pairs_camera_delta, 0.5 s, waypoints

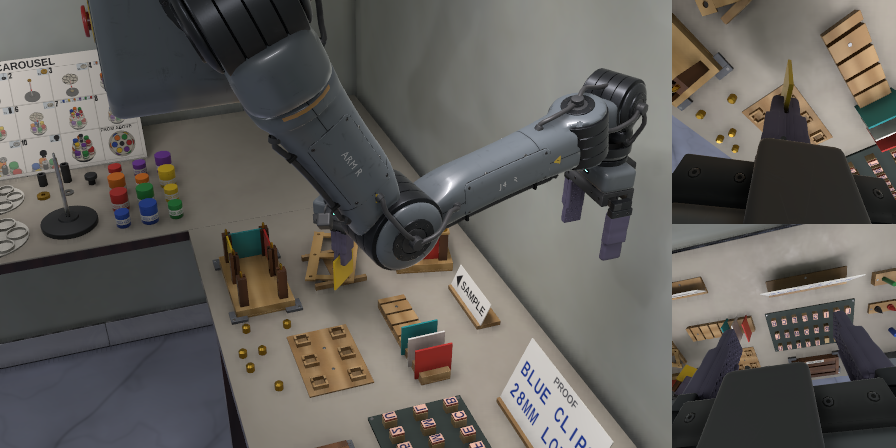R 370 11 1201, 3 84 54, 29 51 -81, 94. L 13 61 1559, 3 84 54, 87 24 -43, 3. Base. Camera 1035, -3 -84 -54

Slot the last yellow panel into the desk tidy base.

R: position x=+0 y=+0 z=+0 | L: position x=-98 y=-51 z=+39 rotation rx=-0.9 ry=-28.1 rz=-18.0 grip=-3 | base forward=+0 left=+0 turn_left=+0.0
